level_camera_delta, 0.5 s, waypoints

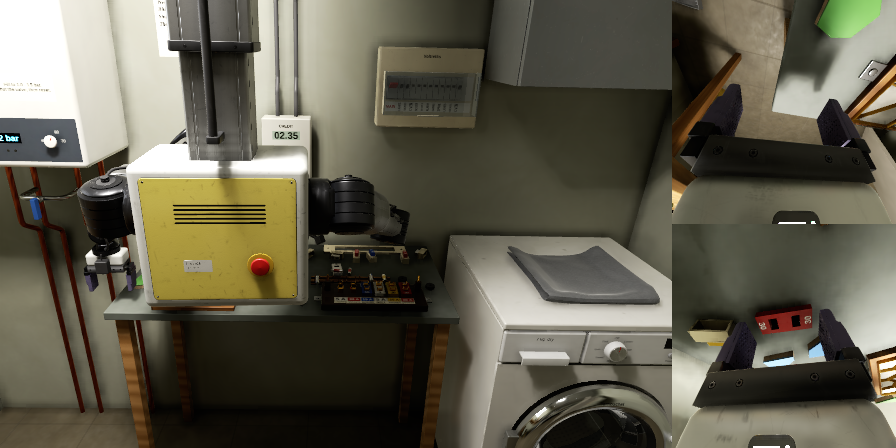R -120 664 1345, 1 100 0, -37 0 -93, 79. L -612 643 1120, 0 100 0, 100 0 6, 94. Base. Camera 698, 1 37 93, 100 -2 0

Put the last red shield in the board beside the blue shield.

R499518500 L500500500 B500500500
